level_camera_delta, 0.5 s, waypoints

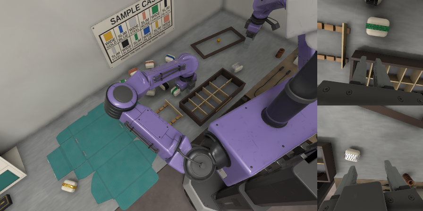R 423 693 782, 0 100 0, 58 0 81, 66. L 64 753 517, 0 100 1, 77 -1 63, 20. Base. Camera 846, -8 86 51, 100 10 0

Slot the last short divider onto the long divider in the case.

R500500500500500500500 L420535471499500501500 B500500500
